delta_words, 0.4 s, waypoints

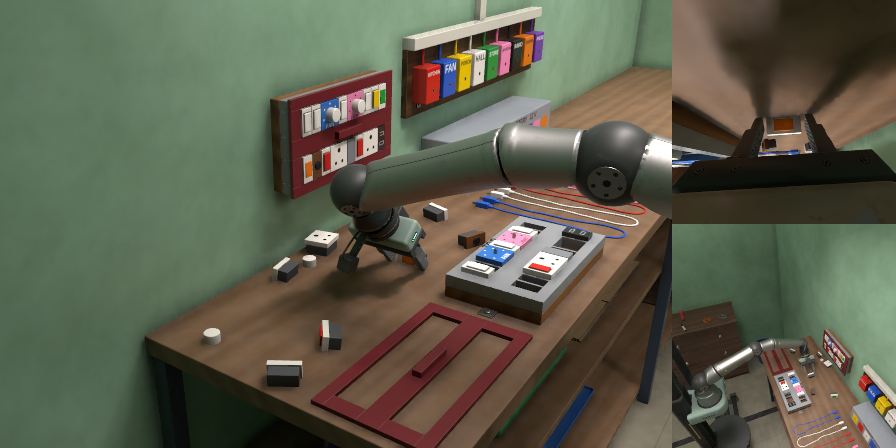R 115 528 1097, 40 75 53, -80 0 60, 53. Base. Camera 546, 0 39 92, 100 1 0

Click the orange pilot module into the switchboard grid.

R left 1 up 6 near 2 close 19 B500500500
